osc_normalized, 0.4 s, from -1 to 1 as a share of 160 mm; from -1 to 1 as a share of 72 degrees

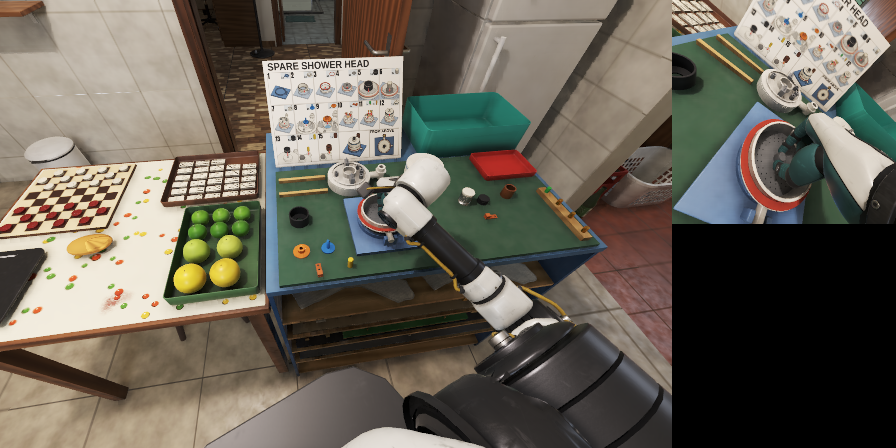R 445 -392 54, 2 0 -100, 94 -34 1, 3, tips 15 33 124, 16 58 125, 7 45 62, -10 43 56, -22 42 51. Base. Camera 85 -43 579, 56 -33 -76, -48 -87 2

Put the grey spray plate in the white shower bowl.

[-0.002, 0.002, -0.050, 0.000, 0.000, 0.000, 1.00, 0.000, 0.000, 0.000, 0.000, 0.000, 0.000, 0.000, 0.000, 0.000, 0.000, 0.000, 0.000, 0.000, 0.000, 0.000, 0.000, 0.000, 0.000]
